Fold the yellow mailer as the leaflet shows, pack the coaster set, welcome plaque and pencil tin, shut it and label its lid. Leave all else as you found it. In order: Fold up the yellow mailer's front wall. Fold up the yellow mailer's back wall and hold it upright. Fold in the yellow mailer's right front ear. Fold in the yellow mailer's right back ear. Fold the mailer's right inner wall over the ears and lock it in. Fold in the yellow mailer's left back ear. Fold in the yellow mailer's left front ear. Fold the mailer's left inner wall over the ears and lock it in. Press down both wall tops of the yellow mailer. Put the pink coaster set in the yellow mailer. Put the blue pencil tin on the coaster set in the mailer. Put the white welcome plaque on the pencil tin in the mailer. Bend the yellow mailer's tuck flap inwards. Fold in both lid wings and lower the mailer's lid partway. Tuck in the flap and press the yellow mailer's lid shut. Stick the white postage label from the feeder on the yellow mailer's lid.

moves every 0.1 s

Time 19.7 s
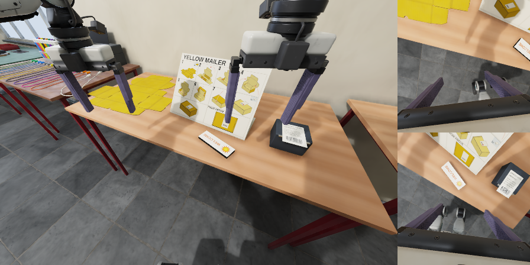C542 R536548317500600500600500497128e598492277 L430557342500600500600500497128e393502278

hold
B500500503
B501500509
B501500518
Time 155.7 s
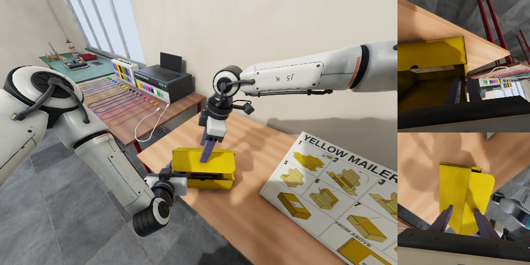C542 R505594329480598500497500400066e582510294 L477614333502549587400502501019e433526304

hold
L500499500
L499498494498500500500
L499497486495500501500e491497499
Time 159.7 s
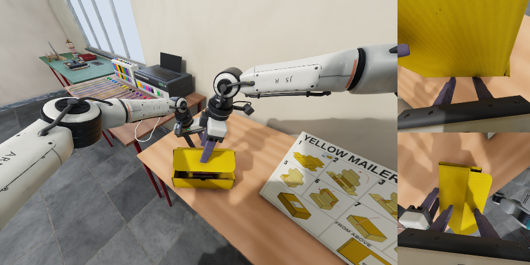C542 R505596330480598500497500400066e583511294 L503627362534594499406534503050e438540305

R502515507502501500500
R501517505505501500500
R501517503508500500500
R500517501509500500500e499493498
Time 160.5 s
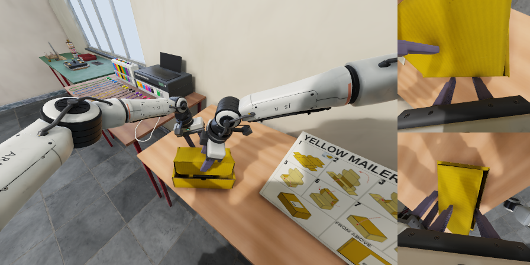C542 R506610330480596517496517401066e582511294 L503627362534594500406534503050e438540305

R500516496500500500524
R500516494496500500500
R500513492494500500500
R499512491492500500500
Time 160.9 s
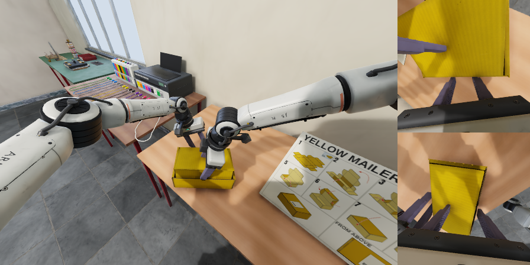C542 R506615327479597514496514401091e581514295 L503627362534594500406534503050e438540305

R499510491491500500500
R499511492492500500500
R500511494494500500500
R499509495495500500500
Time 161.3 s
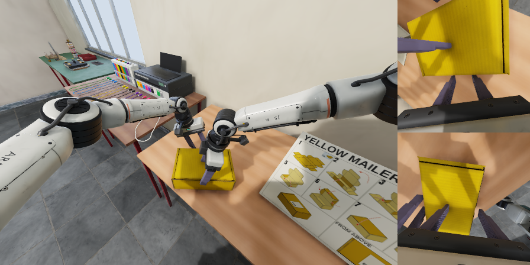C542 R506619325480598505496504400091e581519297 L503627362534594499406534503050e438540305

R499507497
R500505499
R500505499498499500500
hold
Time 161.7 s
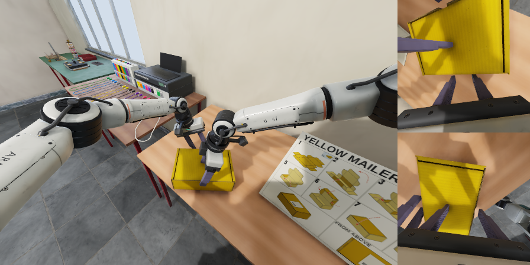C542 R505620325480598502496502400090e581520298 L503627362534594499406534503050e438540305

hold
R501496498 L502495509
R502486498 L503487515
R506472497 L499474511
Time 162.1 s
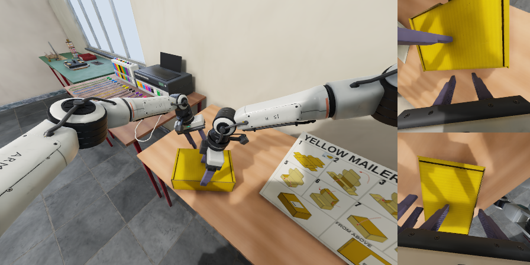C542 R506618324480598501497500400090e582519297 L504624365534594499406534503050e441540305

R514465493500500499500e515477489 L492462504500501500460
R527473487500500498500e523477485 L484460495501504501460e479470499
R539486482499500496500 L480467486503509501460e469468497
R545491480499500496500 L476480475505517502500
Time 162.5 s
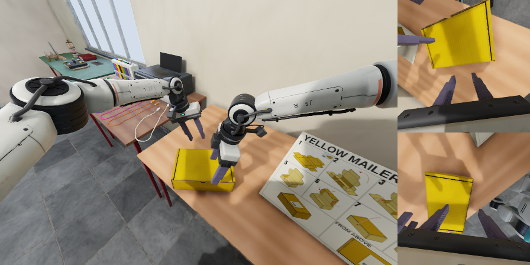C542 R515607320482598501496500400090e592510290 L499610364533594499406533508050e433529304

R546492479499500496500 L472491464507525503500
R545492479499500496500 L470495458508528503467
R545492479499500495500 L470496457508529504500
R545492479500500495500 L470497457508530504500
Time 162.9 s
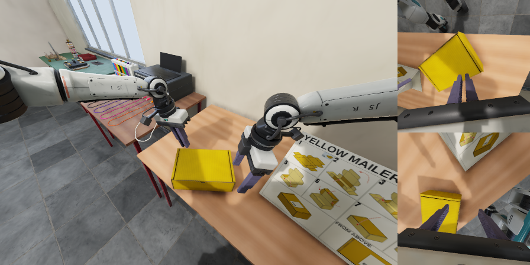C542 R538603309488599500496500400090e608507279 L485605346528596499417524551010e413520298

R545492479500500495500e534505469 L469497457507530504500
R545492479499500495500e534511467 L469496456506529504500
R546492480499500495500e534518464 L469497457506530504500
R545492481499500495500 L468497457505530504500
